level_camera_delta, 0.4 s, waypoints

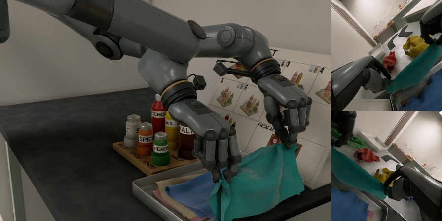R 89 288 598, 10 98 -16, 61 -18 -77, 0, tips 16 50 121, 25 64 124, 6 45 63, -14 43 57. L 242 269 714, 11 98 -14, -52 18 83, 0, tips 16 -46 121, 25 -58 123, 6 -45 63, -14 -43 56. Base. Camera 390, 0 28 96, 100 -1 0

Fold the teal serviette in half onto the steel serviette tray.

R489508517504500503500t503510496i499488496m500500500r500499500 L488509519504500503501t503488495i499513494m500500500r500500500 B500500500
